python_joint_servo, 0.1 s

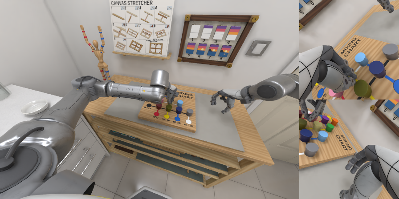R joints 65 72 -61 100 -95 51 -172, 632 -224 115, 2 1 -100, 82 57 2, 50, tips 13 18 134, 26 84 135, 7 84 135, -11 43 71. L joints 66 46 -67 122 43 -78 70, 621 45 93, 2 -1 -100, -94 35 -2, 0, tips 18 -46 133, 26 -55 135, 7 -52 134, -11 -47 61. Torso joints 625. Base. Camera 136 24 530, 71 22 -67, 30 -95 0
right.servo_j([1.138, 1.253, -1.058, 1.739, -1.655, 0.894, -2.998])
right.gripper.move(0.050)
right.move_thumb(0.013, 0.018, 0.134)
right.move_index(0.026, 0.084, 0.135)
right.move_middle(0.007, 0.084, 0.135)
right.move_ring(-0.011, 0.043, 0.071)
left.servo_j([1.158, 0.797, -1.166, 2.126, 0.747, -1.366, 1.218])
left.gripper.move(0.000)
left.move_thumb(0.018, -0.046, 0.133)
left.move_index(0.026, -0.055, 0.135)
left.move_middle(0.007, -0.052, 0.134)
left.move_ring(-0.011, -0.047, 0.061)
torso.move(0.625)
base.move(0.000, 0.000, 0.000)

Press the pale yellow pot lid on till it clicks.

right.servo_j([1.137, 1.253, -1.058, 1.740, -1.656, 0.893, -2.997])
right.move_index(0.026, 0.085, 0.135)
right.move_ring(-0.011, 0.044, 0.071)
left.servo_j([1.175, 0.773, -1.159, 2.015, 0.770, -1.313, 1.151])
left.move_thumb(0.018, -0.054, 0.130)
left.move_index(0.025, -0.049, 0.133)
left.move_middle(0.006, -0.050, 0.132)
